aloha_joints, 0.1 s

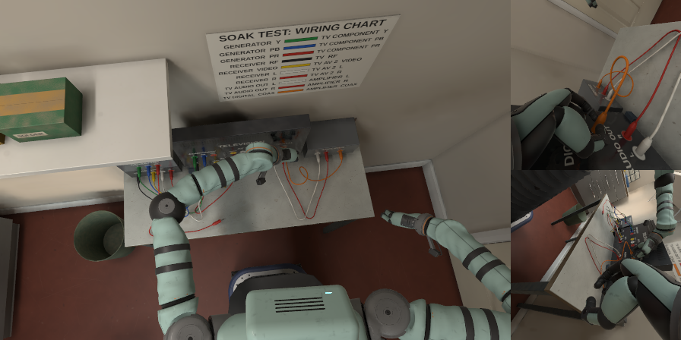R joints 89 128 -114 130 146 -28 -99, 343 -401 123, 39 -12 -91, 29 96 0, 9, tips 14 24 91, 15 54 92, 5 37 62. L joints 97 32 -83 80 99 -43 -16, 575 -80 144, 37 0 -93, 1 100 0, 2, tips 15 -28 91, 16 -48 91, 5 -38 54. Torso joints 199. Base. Camera 226 63 1218, 28 -3 -96, -11 -99 0
[1.689, 0.558, -1.456, 1.401, 1.734, -0.757, -0.283, 0.03, 0.015, -0.028, 0.091, 0.016, -0.048, 0.091, 0.005, -0.038, 0.054, 1.561, 2.226, -1.995, 2.263, 2.554, -0.484, -1.734, 0.11, 0.014, 0.024, 0.091, 0.015, 0.054, 0.092, 0.005, 0.037, 0.062, 0.199, 0.000, 0.000, 0.000]

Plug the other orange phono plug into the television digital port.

[1.684, 0.551, -1.447, 1.375, 1.753, -0.763, -0.312, 0.00, 0.016, -0.032, 0.089, 0.016, -0.044, 0.089, 0.006, -0.038, 0.054, 1.561, 2.226, -1.995, 2.263, 2.555, -0.484, -1.735, 0.11, 0.014, 0.024, 0.091, 0.015, 0.054, 0.092, 0.005, 0.036, 0.062, 0.199, 0.000, 0.000, 0.000]
